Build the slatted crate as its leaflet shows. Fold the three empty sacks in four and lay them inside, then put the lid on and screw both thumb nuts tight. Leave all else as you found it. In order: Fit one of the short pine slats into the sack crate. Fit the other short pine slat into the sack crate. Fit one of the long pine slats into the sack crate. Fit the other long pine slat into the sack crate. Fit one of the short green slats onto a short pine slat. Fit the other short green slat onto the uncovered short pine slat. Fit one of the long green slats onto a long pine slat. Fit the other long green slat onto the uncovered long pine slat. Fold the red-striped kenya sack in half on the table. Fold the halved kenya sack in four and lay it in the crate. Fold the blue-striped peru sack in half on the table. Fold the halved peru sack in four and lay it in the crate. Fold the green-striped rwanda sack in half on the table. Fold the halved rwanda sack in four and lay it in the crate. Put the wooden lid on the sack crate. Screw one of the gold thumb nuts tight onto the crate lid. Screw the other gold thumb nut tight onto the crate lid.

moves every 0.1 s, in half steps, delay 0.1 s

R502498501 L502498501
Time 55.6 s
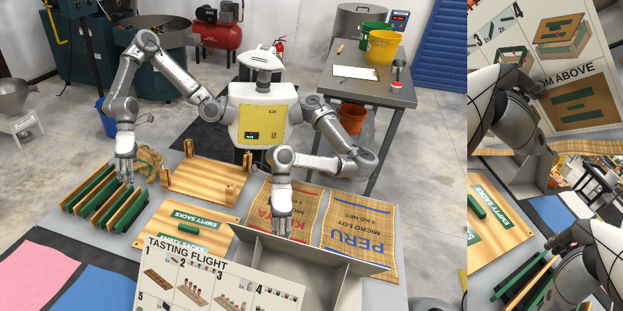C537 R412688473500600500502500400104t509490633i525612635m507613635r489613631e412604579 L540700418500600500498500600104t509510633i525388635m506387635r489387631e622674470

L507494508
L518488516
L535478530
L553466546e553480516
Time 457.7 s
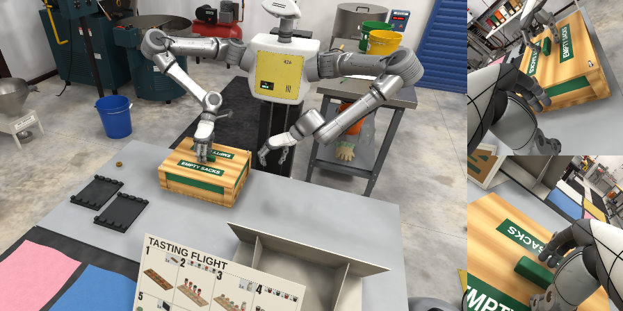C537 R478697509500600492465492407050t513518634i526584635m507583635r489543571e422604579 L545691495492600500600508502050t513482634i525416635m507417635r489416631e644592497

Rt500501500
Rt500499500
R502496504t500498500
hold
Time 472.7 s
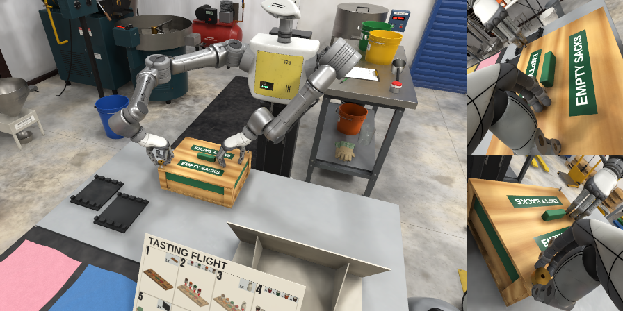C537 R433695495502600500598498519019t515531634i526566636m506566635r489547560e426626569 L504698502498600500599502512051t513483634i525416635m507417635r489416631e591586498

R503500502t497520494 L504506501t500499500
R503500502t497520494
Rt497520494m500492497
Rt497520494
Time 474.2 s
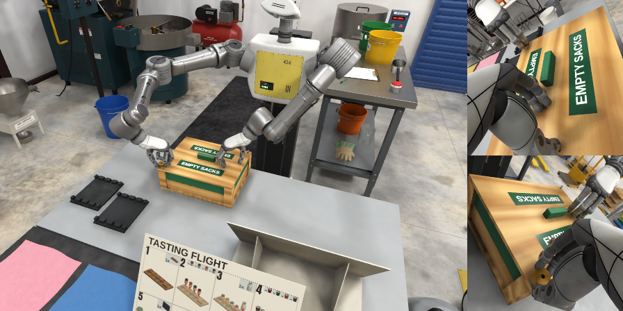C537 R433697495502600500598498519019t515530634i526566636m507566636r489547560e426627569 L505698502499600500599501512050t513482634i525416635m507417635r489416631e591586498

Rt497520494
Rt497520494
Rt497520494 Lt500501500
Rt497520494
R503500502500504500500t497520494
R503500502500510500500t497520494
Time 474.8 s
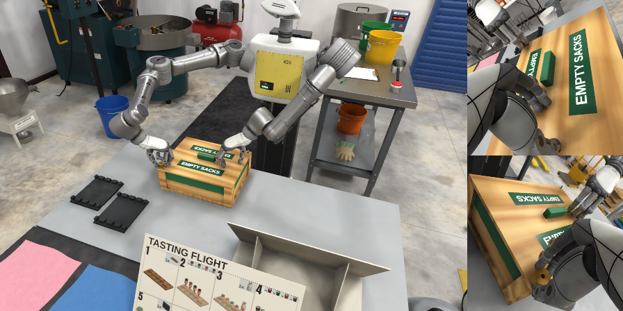C537 R433697495502600500598498519019t515531634i526566636m507566636r489547560e426627568 L505698502499600500599501512050t513482634i525416635m507417635r489416631e591586498

R502500501500520500500t497520494
R502500501500530500500t497520494
R503500502500536500500t496520494
R503500502500538500500t496520494
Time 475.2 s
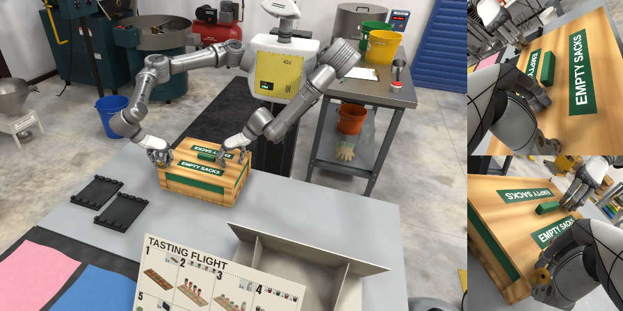C537 R433697495502600500600498503019t515530634i526566636m507566636r489547560e424627572 L505698502499600500599501511050t513482634i525416635m507417635r489416631e591586498

R502500501500538500500t496520494e482490529
R502500501500538500500t496520494
R503500502500538500500t496520494
R503500502498540499500t496520494
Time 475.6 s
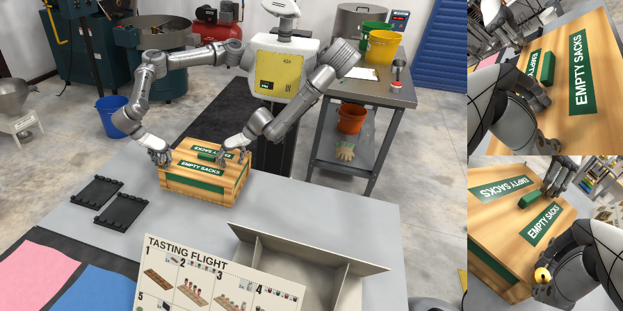C537 R433697495502600500597498476019t515530634i526566636m507566636r489547560e420624580 L505698502499600500599501512050t513482634i525416635m507417635r489416631e591586498

R502500501498540499500t496520494 L502504501
R502500501500538500500t496520494
R503500502500538500500t496520494e490484525
R503500502499538502500t496520494 Lt500499500
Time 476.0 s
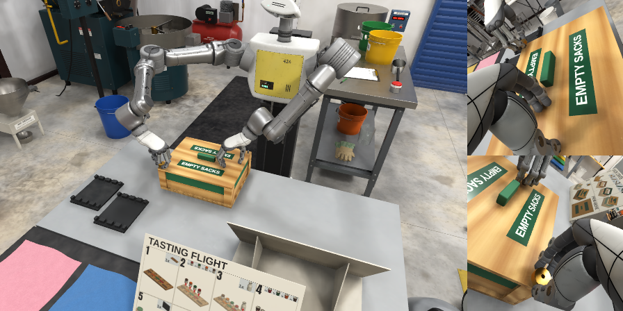C537 R433697495502600500587498450019t515530634i526566636m507566636r489547560e416622587 L505698502499600500599501511050t513483634i525416635m507417635r489416631e591586498

R502500501499538502500t496520494i498490497
R502500501500538500500t496520494
R502500501500538500500t496520494e498474516
R502500501500538500500t496520494
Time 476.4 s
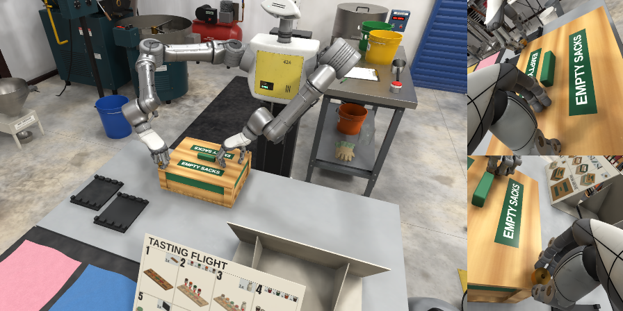C537 R433697495501600499570499428019t515530634i526566636m507566636r489547560e414617593 L505698502499600500599501512050t513482634i525416635m507417635r489416631e591586498

R502500501499538502500t496520494 Lt500499501
R502500501499538502500t496520494
R502502501498538499500t496520494
R502502501500538500500t496520494
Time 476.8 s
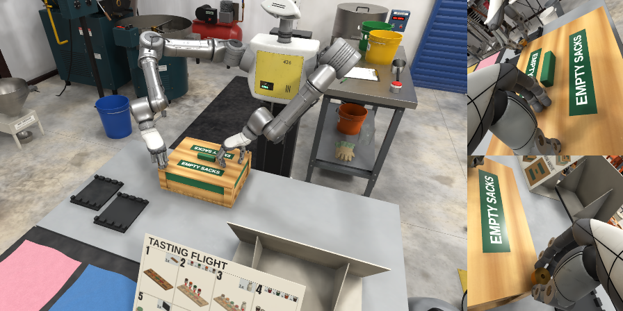C537 R433697495501600499547499412019t515530634i526566636m507566636r489547560e414611596 L505698502499600500599501512050t513482634i525416635m507417635r489416631e591586498

R502500501499538502500t496520494
R503500502499536502500t496520494e500492503 Lt500499500
R503502502500536500500t496520494
R503502502500538500500t496520493
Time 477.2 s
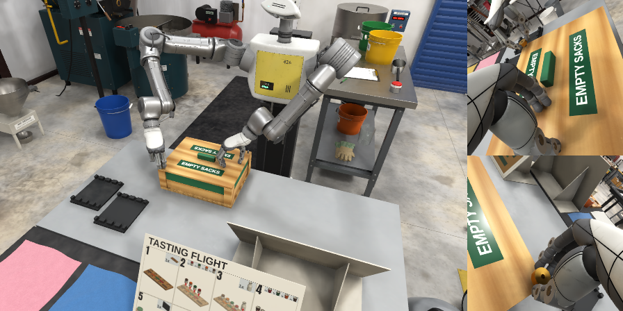C537 R433697495500600499522499403019t515531634i526566636m507566636r489547560e414607598 L505698502499600500599501512050t513482635i525416635m507417635r489416631e591586498

R503500502500538500500t496520494 Lt500499499
R502500501500538500500t496519494
R503500500499534502500t495519494
R503500500499526502500t495519494
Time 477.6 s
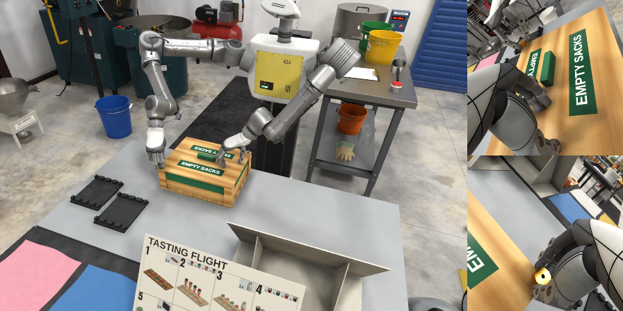C537 R433697495500600499495499400019t515531634i526566636m507566636r489547560e413612601 L505698502499600500599501512051t513483634i525416635m507417635r489416631e591586498

R502500501500516500500t495520494
R502500501500508500500t495520494
Rt495519494
Rt495520494
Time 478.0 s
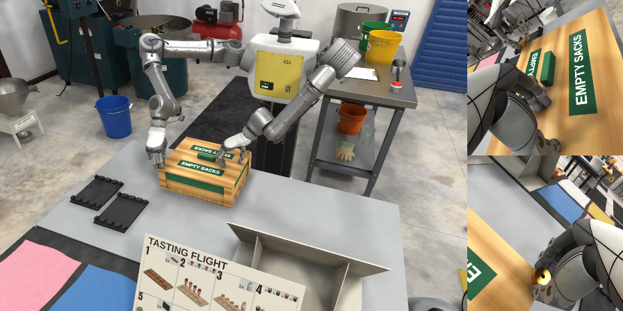C537 R433697495500600498485498401019t515531634i526566636m507566636r489547560e412614601 L505698502499600500599501512050t513482634i525416635m507417635r489416631e591586498

Rt495520494 Lt500498501
R503500500500504500500t495520494
R503500500500512500500t495519494
R502500501500520500500t495520494
R502500501500530500500t495520494
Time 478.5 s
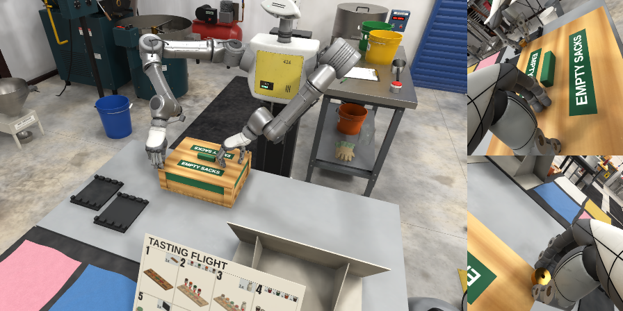C537 R433697495500600498479498402019t515530634i526566636m507566636r489547560e412615601 L505698502499600500599501511050t513482634i525416635m507417635r489416631e591586498

R503500500502536501500t495520494e504512478
R503500500502538501500t495520494
R503500500500536500500t495520494
R503500502500536500500t495520494
